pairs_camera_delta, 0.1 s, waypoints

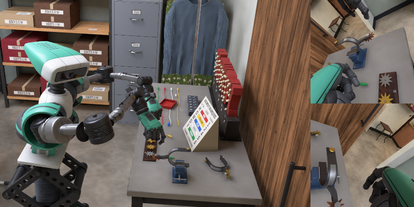R -6 166 1620, -2 92 40, 74 28 -61, 42, tips 15 7 122, 16 83 117, 6 44 74, -10 40 66, -21 39 60. L -26 103 1865, -4 92 40, -46 -37 81, 30, tips 16 -16 107, 16 -78 107, 6 -44 75, -10 -40 66, -22 -39 60. Base. Camera 1033, 5 -90 -42

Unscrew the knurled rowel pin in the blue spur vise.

R: position x=+5 y=+5 z=+7 rotation rx=-1.1 ry=+8.0 rz=+2.9 grip=-14 thumb thumb_x=+1 thumb_y=+10 thumb_z=-15 index index_x=+1 index_y=-10 index_z=-10 middle middle_x=+0 middle_y=+0 middle_z=+0 ring ring_x=+0 ring_y=+0 ring_z=+0 little little_x=+0 little_y=+0 little_z=+0 | L: position x=-1 y=+0 z=-1 rotation rx=+0.1 ry=-0.2 rz=+0.0 grip=+1 thumb thumb_x=+0 thumb_y=+1 thumb_z=+0 index index_x=-1 index_y=+0 index_z=+0 middle middle_x=+0 middle_y=+0 middle_z=-1 ring ring_x=+0 ring_y=+0 ring_z=-1 little little_x=+1 little_y=+0 little_z=+0 | base forward=+0 left=-1 turn_left=+0.0
